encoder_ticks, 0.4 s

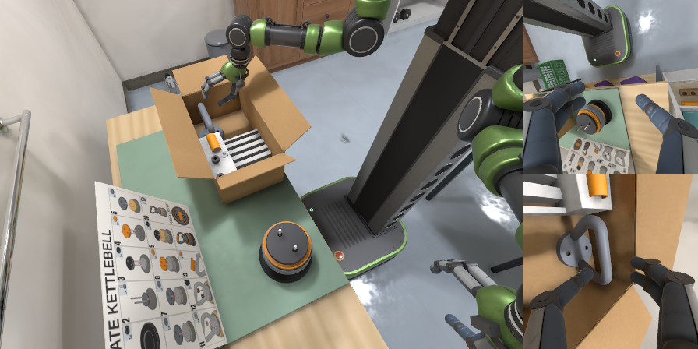R joints 34 -9 102 6 -85 -35, 473 -404 188, 76 0 -65, 65 0 76, 51, tips 0 -34 145, 12 35 147, -12 35 147. L joints 46 -14 125 -6 -97 -157, 264 390 264, -15 -40 -90, 30 85 -43, 70, tips 0 44 145, 12 -43 147, -12 -43 147. Torso joints 780. Base. Camera 575 333 776, -18 -52 -83, -92 40 -5
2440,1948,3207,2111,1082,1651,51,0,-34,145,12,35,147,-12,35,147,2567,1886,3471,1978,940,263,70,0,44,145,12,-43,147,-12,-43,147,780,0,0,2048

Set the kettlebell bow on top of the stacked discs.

2408,2006,3060,2114,1175,1670,41,0,-29,145,12,31,147,-12,30,147,2568,1886,3471,1978,941,263,70,0,44,146,12,-43,147,-12,-43,147,780,0,0,2048
